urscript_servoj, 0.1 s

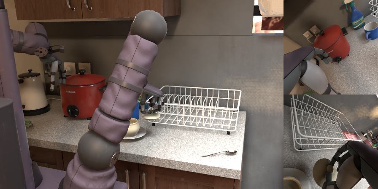R joints 6 16 28 129 -78 61 118, 547 -180 107, 0 0 -100, 70 -71 0, 4, tips 16 26 122, 17 55 123, 7 37 66, -9 36 58, -23 35 52. L joints -27 -17 -2 134 -54 52 64, 449 221 241, 0 0 -100, -97 -26 0, 106, tips 15 18 140, 24 -102 141, 6 -102 141, -9 -32 70, -22 -32 62. Torso joints 518. Camera -568 -571 545, 89 35 -28, 35 -93 -3
servoj([0.0969, 0.2717, 0.4887, 2.2460, -1.3587, 1.0636, 2.0554]) # right
rq_move(245) # right
set_thumb([0.016, 0.026, 0.122]) # right
set_index([0.017, 0.055, 0.123]) # right
set_middle([0.007, 0.037, 0.066]) # right
set_ring([-0.009, 0.036, 0.058]) # right
set_little([-0.023, 0.035, 0.052]) # right
servoj([-0.4629, -0.2972, -0.0271, 2.3329, -0.9425, 0.9027, 1.1167]) # left
rq_move(19) # left
set_thumb([0.015, 0.018, 0.140]) # left
set_index([0.024, -0.102, 0.141]) # left
set_middle([0.006, -0.102, 0.141]) # left
set_ring([-0.009, -0.032, 0.070]) # left
set_little([-0.022, -0.032, 0.062]) # left
set_torso([0.518])

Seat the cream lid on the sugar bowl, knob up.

servoj([-0.0081, 0.3529, 0.5561, 2.2162, -1.3043, 1.1856, 2.1484]) # right
rq_move(255) # right
set_thumb([0.017, 0.034, 0.119]) # right
set_index([0.019, 0.044, 0.118]) # right
set_middle([0.007, 0.038, 0.065]) # right
set_ring([-0.009, 0.037, 0.057]) # right
rq_move(18) # left
set_thumb([0.015, 0.019, 0.140]) # left
set_middle([0.006, -0.103, 0.141]) # left
